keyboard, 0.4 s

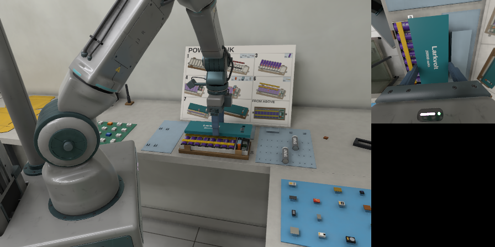R 75 443 828, 0 100 -2, 29 2 96, 76. Base. Camera 501, -4 46 89, 100 8 0

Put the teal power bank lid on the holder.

> a13 f5 s36 k1 x9
